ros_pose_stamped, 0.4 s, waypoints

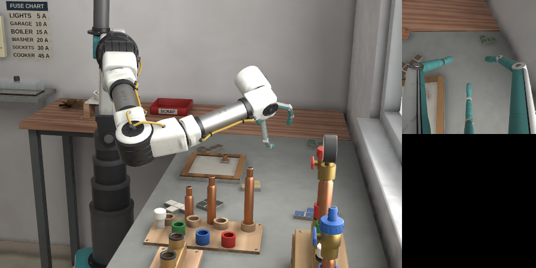R 512 -297 116, 43 61 -67, 63 -73 -27, 91, tips 0 -51 200, 45 26 200, -45 26 200. Base. Camera -22 -1926 645, 17 94 -30, 98 -18 0
pose: {position: {x: 0.5124, y: -0.2972, z: 0.1162}, orientation: {x: -0.873, y: -0.265, z: -0.321, w: 0.253}}
gripper: {position: 0.0907}
thumb: {thumb_x: 0.0000, thumb_y: -0.0511, thumb_z: 0.1998}
index: {index_x: 0.0450, index_y: 0.0263, index_z: 0.1998}
middle: {middle_x: -0.0450, middle_y: 0.0259, middle_z: 0.1998}
base: {forward: 0.0000, left: 0.0000, turn_left: 0.000}

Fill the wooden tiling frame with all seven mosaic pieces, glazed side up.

pose: {position: {x: 0.5667, y: -0.2657, z: 0.1027}, orientation: {x: -0.914, y: -0.241, z: -0.251, w: 0.207}}
gripper: {position: 0.0858}
thumb: {thumb_x: 0.0000, thumb_y: -0.0498, thumb_z: 0.1998}
index: {index_x: 0.0442, index_y: 0.0250, index_z: 0.1998}
middle: {middle_x: -0.0437, middle_y: 0.0251, middle_z: 0.1998}
base: {forward: 0.0000, left: -0.0001, turn_left: 0.000}
